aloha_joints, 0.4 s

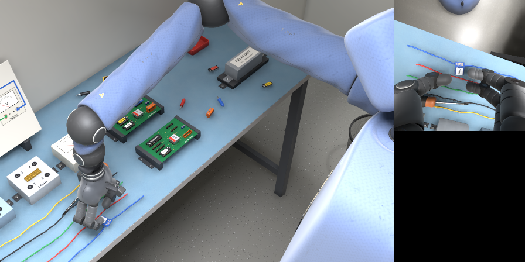R joints 96 -2 -109 91 -70 5 79, 674 219 41, 1 0 -100, -25 97 0, 29, tips 0 -27 159, 15 25 160, -15 25 160. Torso joints 711. Base. Camera -119 744 1373, 44 -51 -74, -75 -66 1
[1.674, -0.029, -1.910, 1.597, -1.227, 0.083, 1.374, 0.19, 0.000, -0.027, 0.159, 0.015, 0.025, 0.160, -0.015, 0.025, 0.160, 0.711, 0.000, 0.000, 0.000]

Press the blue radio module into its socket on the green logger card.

[1.635, -0.038, -1.933, 1.595, -1.212, 0.039, 1.381, 0.19, 0.000, -0.027, 0.159, 0.015, 0.025, 0.160, -0.015, 0.024, 0.160, 0.711, 0.000, 0.000, 0.000]
